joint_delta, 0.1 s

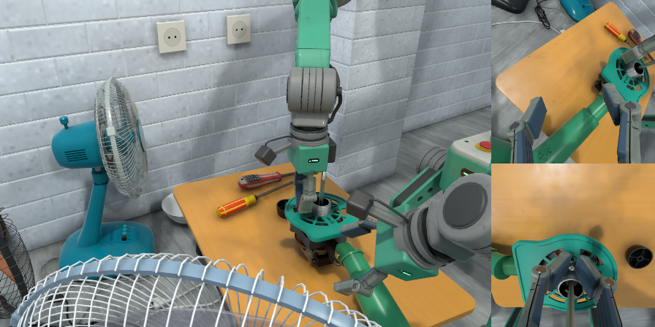R joints 65 11 79 61 75 64 72, 549 -96 363, 0 1 -100, -30 -96 -1, 8. L joints 86 1 11 56 62 -39 92, 606 92 401, 14 -70 -70, -57 -63 52, 70. Torso joints 37. Base. Camera 936 429 788, -40 -79 -46, -89 46 0

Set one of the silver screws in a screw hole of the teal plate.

R499498500495501499497492 B500500500
